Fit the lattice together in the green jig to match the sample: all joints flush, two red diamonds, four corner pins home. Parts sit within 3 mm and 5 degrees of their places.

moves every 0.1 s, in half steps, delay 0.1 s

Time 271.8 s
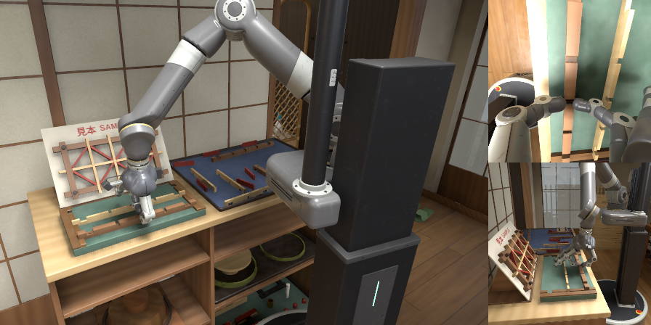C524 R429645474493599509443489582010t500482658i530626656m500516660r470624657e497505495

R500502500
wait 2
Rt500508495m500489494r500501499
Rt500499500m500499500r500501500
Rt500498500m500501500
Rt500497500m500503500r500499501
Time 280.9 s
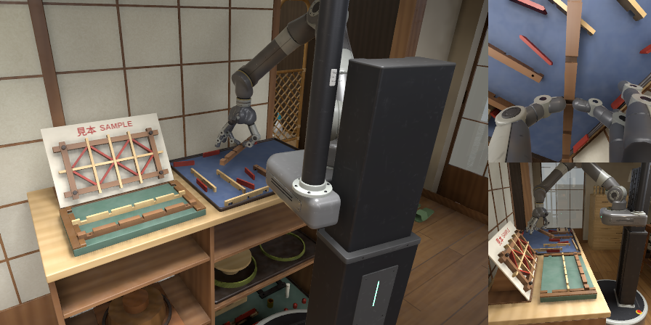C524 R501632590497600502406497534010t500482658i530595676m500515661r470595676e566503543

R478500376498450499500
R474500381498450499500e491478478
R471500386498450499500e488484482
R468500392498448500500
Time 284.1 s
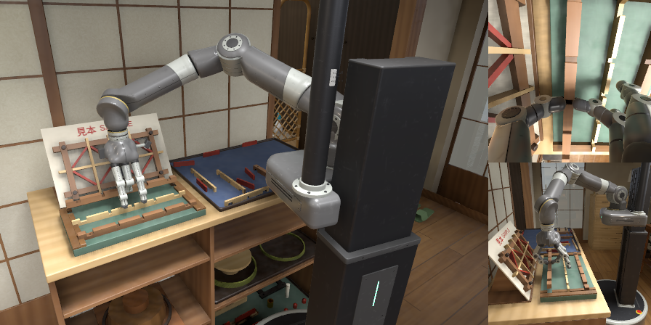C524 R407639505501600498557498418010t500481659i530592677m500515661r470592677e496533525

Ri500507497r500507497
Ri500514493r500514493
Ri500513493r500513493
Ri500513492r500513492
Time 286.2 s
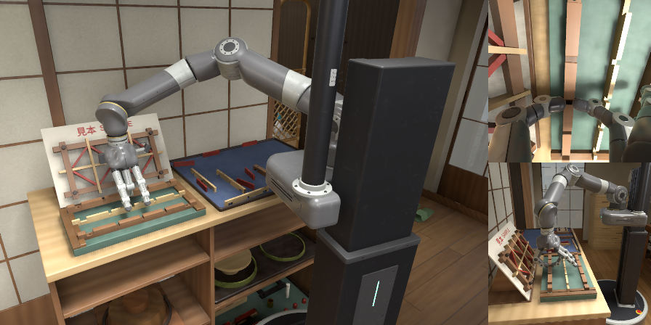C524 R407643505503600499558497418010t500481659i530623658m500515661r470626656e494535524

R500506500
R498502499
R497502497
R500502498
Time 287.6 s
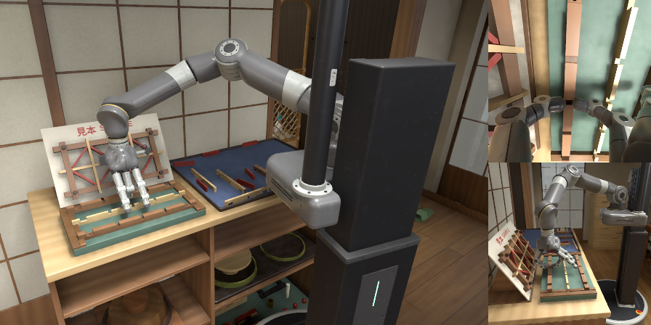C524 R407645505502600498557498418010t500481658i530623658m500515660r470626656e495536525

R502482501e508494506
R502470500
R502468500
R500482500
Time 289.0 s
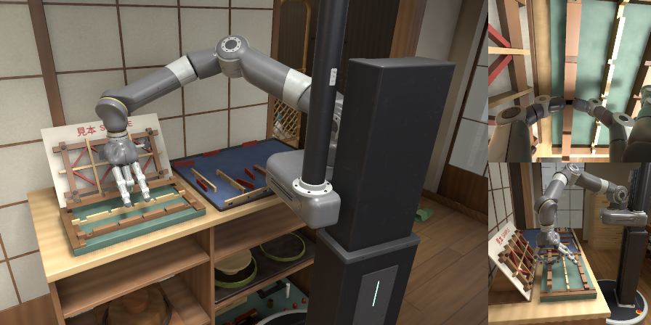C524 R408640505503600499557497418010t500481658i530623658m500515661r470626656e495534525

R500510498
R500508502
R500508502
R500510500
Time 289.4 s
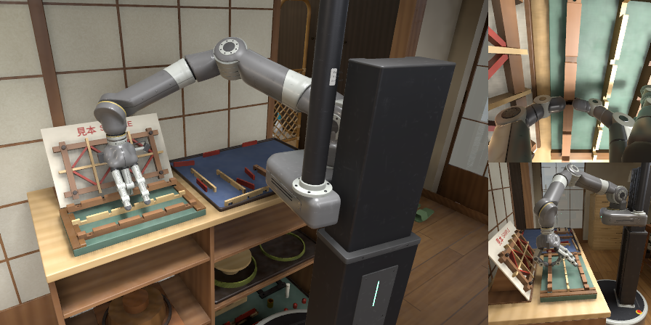C524 R408642505504600499557497418010t500481658i530623658m500515661r470626656e494535524

R500508500
R500506500
R500508498
R497506497
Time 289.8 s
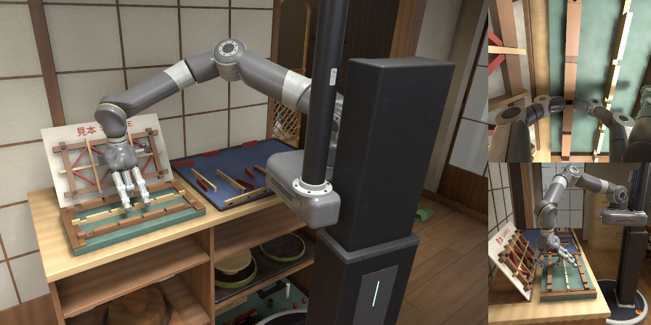C524 R407644505504600499557497418010t500481658i530623658m500515661r470626656e494536524

hold
hold
R500500498
R500502498499500502500
R502504500
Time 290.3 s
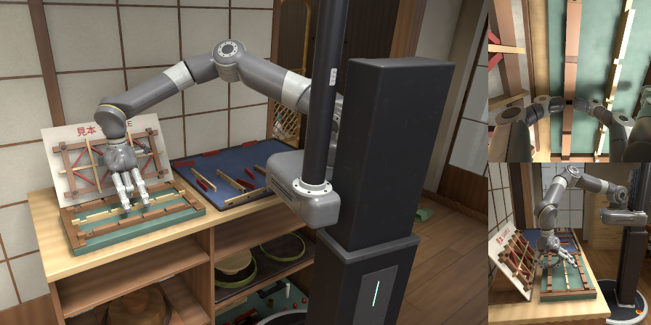C524 R407645505504600499557497418010t500481658i530623658m500515661r470626656e493537524

R502502500499500502500
R502502501
R502502500
R502502500
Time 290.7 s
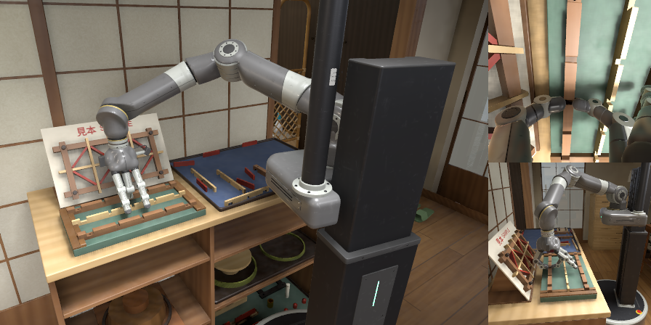C524 R407645505502600499557497418010t500481658i530623658m500515661r470626656e494537525

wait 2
Rt500504498i500502499m500494497
R502500500t500501500i500501500m500499500
Rt500498500i500499501m500502500
Rt500497500i500499501m500503500
Rt500495500i500502498m500505500
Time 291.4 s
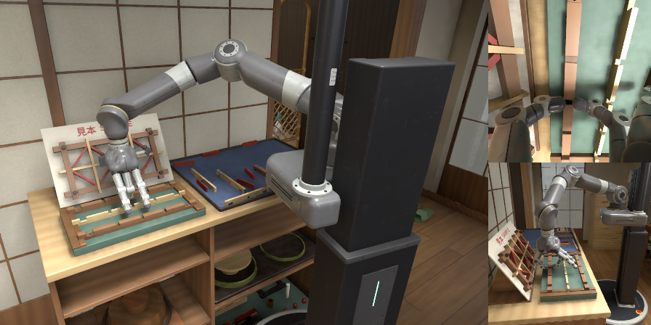C524 R407645505502600498557497418011t500481658i530624658m500515661r470626656e494537525

Rt500495500i500505496m500506500
Rt500497500i500503497m500504500r500499501
Rt500500499i500501499
R500496500
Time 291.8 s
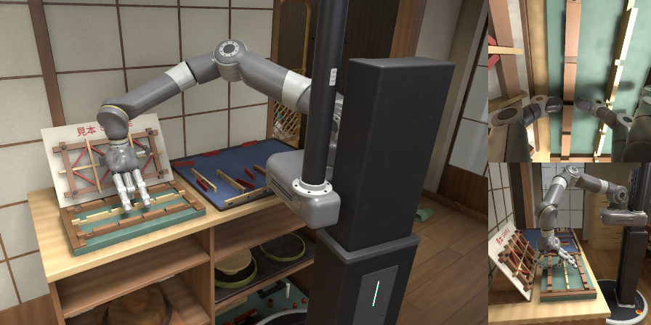C524 R408646505502600498557497418021t500476658i530625657m500521661r470626656e494537525

R500484500
R502470501m500500499
R514464507500504500500
R530464513500508500500
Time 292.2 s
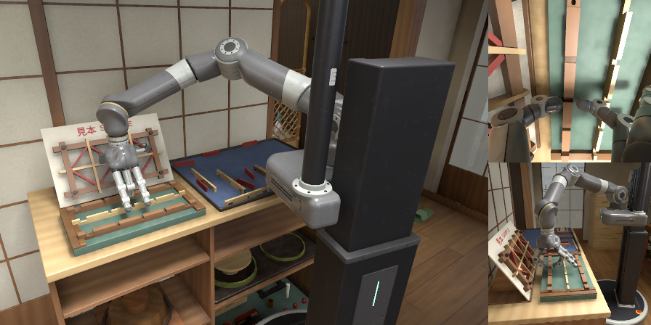C524 R408642505502600498557497418021t500477657i530625657m500521660r470625657e495535525

R556478526500512498500e545468534
R579492537498518499500
R598500547498526499500
R608498548498530499500
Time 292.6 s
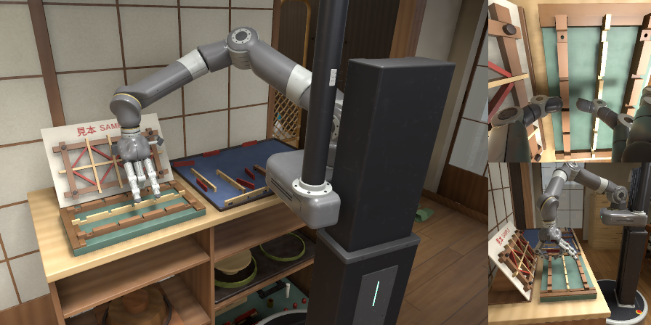C524 R419638510502600498549497413021t500477657i530625657m500521660r470625657e505527532

R614498549496536499500e594460548
R615500553495542497500e597464543
R613500553495546497500e596464533
R613500549496548499500e598462524
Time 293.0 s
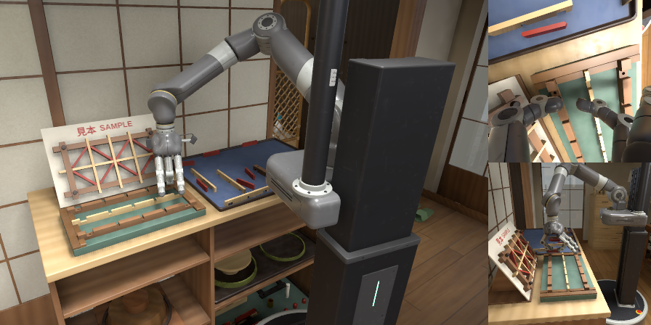C524 R444637521502600495523495403021t500477657i530625657m500521660r470625657e526517541

R613500551496548499500e599464517
R613500553496548499500e599466509
R613500551496548499500e601468502
R613500549496548499500
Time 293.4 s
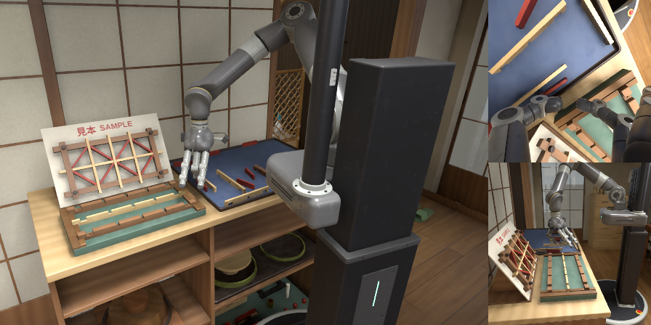C524 R469637532499600492486492401021t500477657i530625657m500521660r470625657e548508545

R613500551496548501500
R613500551496546501500
R615500551496544501500
R614500549496542501500
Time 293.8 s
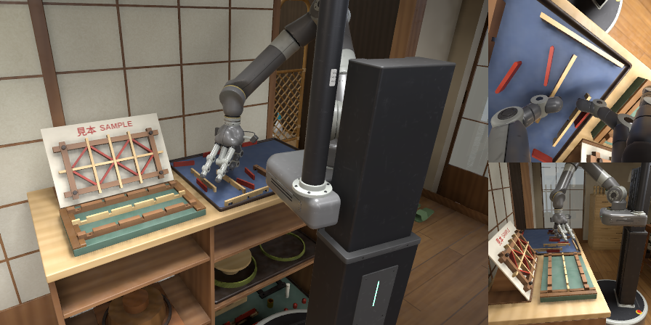C524 R494637543494599491451489413021t500477657i530625657m500521660r470625657e570501542

R614500549498538500500e588486471
R611502550498532500500
R599512546498526500500
R585522537500520500500
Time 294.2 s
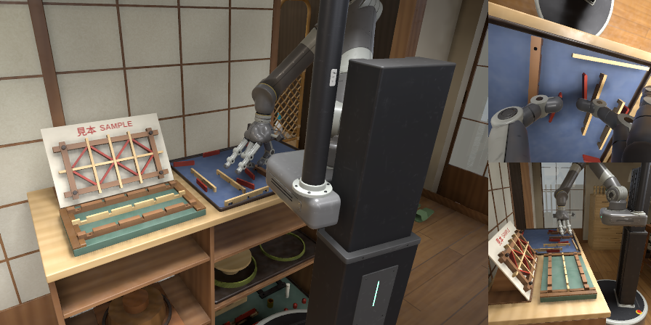C524 R517637553490599491430487430021t500477657i530625657m500521660r470625657e590498535

R557526525500514500500
R534524514500508498500
R516516506
hold
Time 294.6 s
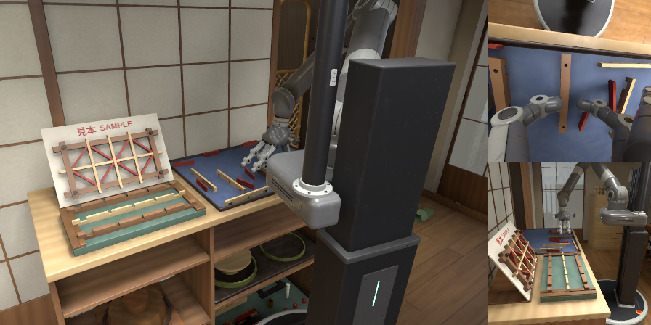C524 R534643560488599491421485441021t500477657i530625657m500521660r470625657e598500534

hold
hold
hold
R499512502
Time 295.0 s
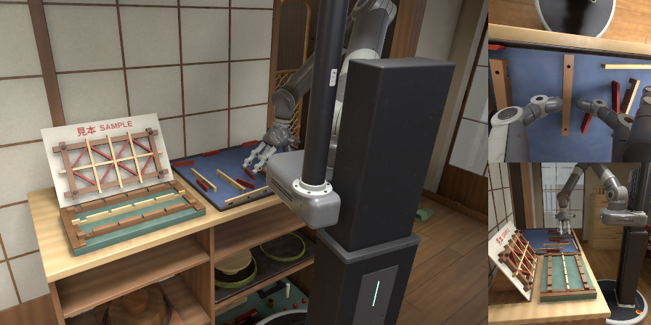C524 R534643560489599491421486441021t500477657i530625657m500521660r470625657e598500535

R499524502
R498530500
R500526500
R500518500
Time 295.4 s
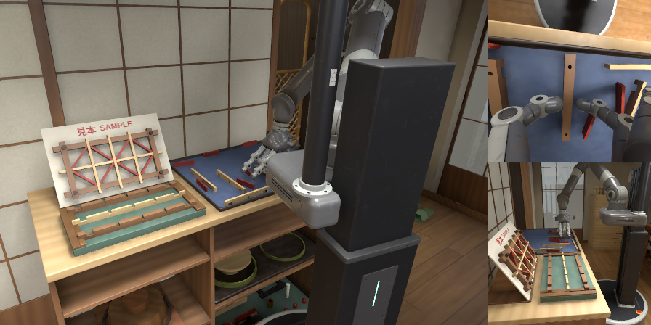C524 R534648560489599491421486441021t500477657i530625657m500521660r470625657e597503538

R500512500
hold
hold
hold
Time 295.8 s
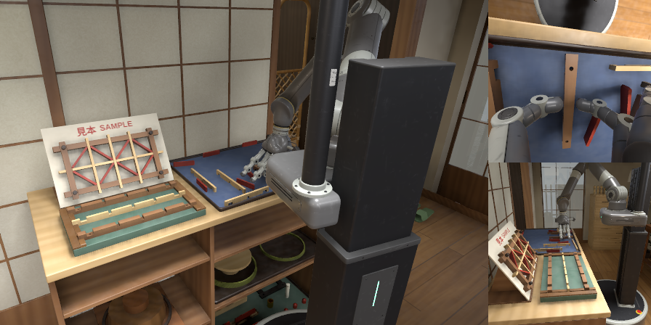C524 R534651561489599491421486441021t500477657i530625657m500521660r470625657e596504540

Rt500505500m500495500
hold
Rm500495500
Rt500503500m500495500
Rt500500499i500499501m500497498r500499501
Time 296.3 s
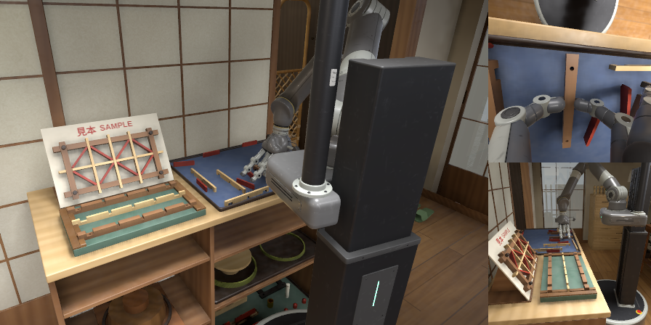C524 R534651561489599492421486441013t500481658i530625657m500517660r470625657e596504539

Rt500501499i500497503m500496498r500497503
Rt500502498m500495497r500496503
Rt500503499i500497503m500496499r500497503
Rr500498502
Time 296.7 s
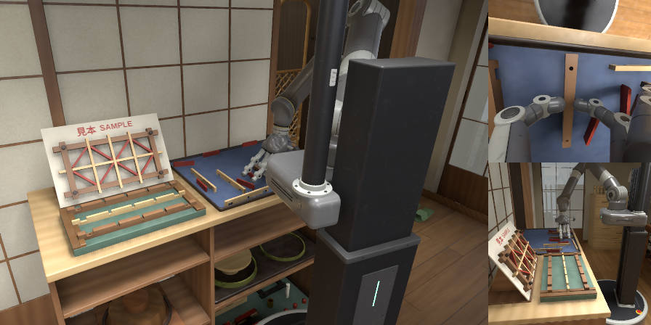C524 R534650561489599492421486441011t500481657i530623659m500515659r470621660e596504539

Ri500498502r500496503
Rr500498501
hold
R500500500
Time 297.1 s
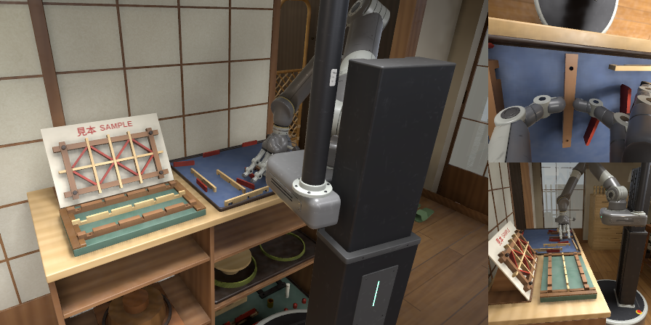C524 R534650561489599492421486441011t500481657i530620661m500515659r470615665e596504539

R500498500
hold
Rt500503499m500495498
hold
Rt500504498i500499500m500493497r500505496
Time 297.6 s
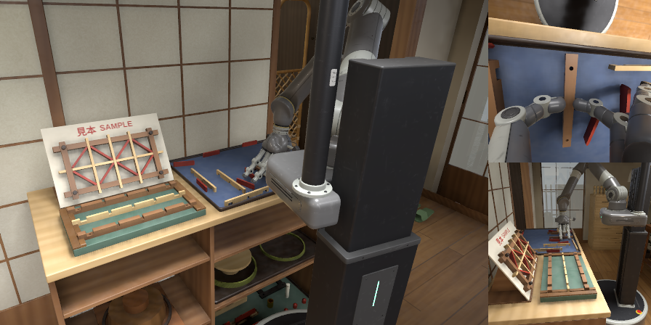C524 R534650561489599492421486441011t500481658i530619662m500515660r470614666e596504539

hold
Rt500505497i500499500m500491496r500503497
hold
Rt500507497i500503497m500490495r500502498
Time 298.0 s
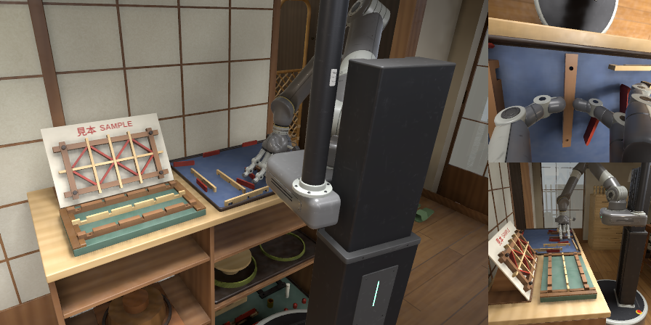C524 R534650561489599492421486441011t500481658i530613666m500515660r470615665e596504539

hold
Rt500508496i500504497m500488494r500504497
R500498500
Ri500504497m500486493r500503498
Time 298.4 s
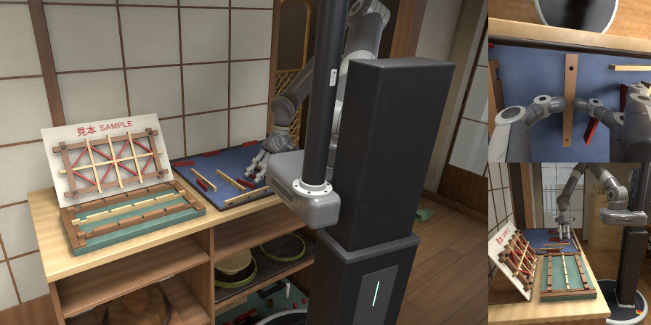C524 R534650561489599492421486441011t500481658i530612668m500515660r470612667e596504539

hold
Rt500510495i500502499m500485492r500501499
Rm500484491
R500492498
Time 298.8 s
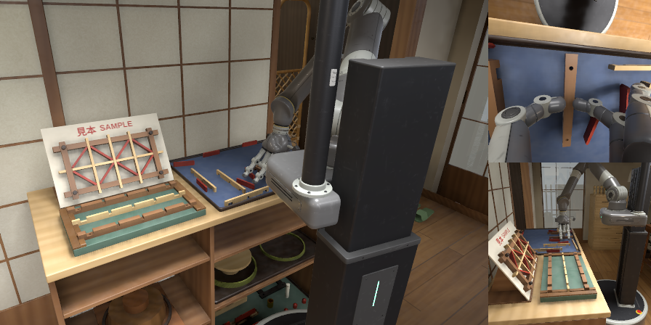C524 R534650561489599492421486441010t500481658i530613667m500515661r470614666e596504539

R500478498t500511494i500499500m500483490r500497502
R497454497t500512493i500498501m500482489r500495503e516478473
R490430494i500496503m500481489r500494504
R475428481i500493504m500481488r500494503
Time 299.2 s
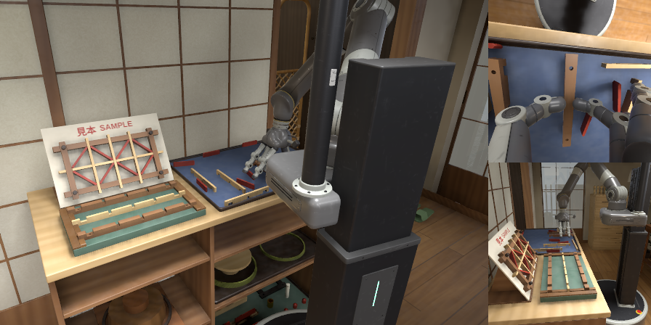C524 R533645560489599492421486441010t500482658i530612667m500515661r470611668e598501536

R450448465t500513492i500494504m500480487r500494503
R427470452m500479487r500494503
R407488440t500514492i500495502r500493504
R399498430t500514491i500496502m500478486r500494503
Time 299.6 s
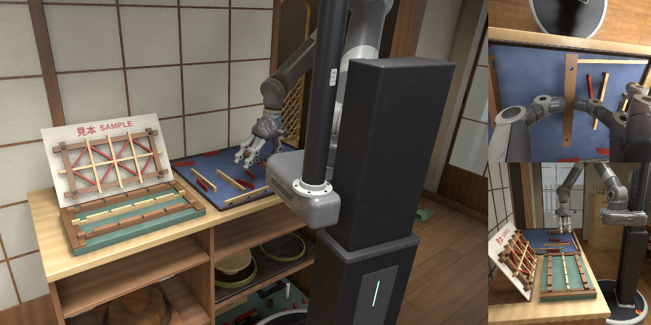C524 R521632552489599492421487441010t500482658i530606671m500515661r470603672e593493529

R394500429i500496502m500477486r500494503
R396498428500502500500t500515491i500494503e416500512
R397498430
R397500430
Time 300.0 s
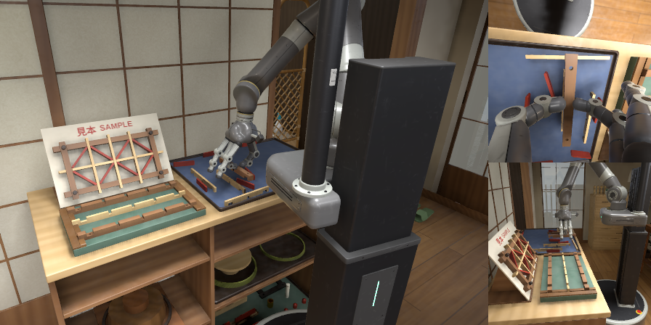C524 R497632536490599492420487441010t500482658i530599675m500515661r470597675e574492532

R394500429i500497501m500477485r500498501
R394500429500500502500
R396500428
R396498428e412520492
